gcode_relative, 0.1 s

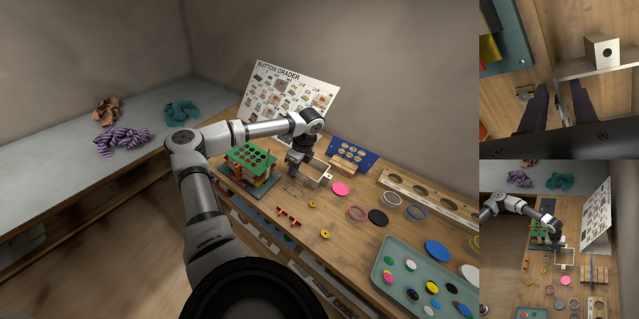R 731 -115 47, 0 0 -100, 84 -55 0, 28. Base. Head 10 47. Camera 249 13 593, 67 11 -73, 17 -99 0

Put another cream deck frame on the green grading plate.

G91 G1 X0.0 Y0.0 Z0.0 A0.0 B0.0 C0.0 S0.0
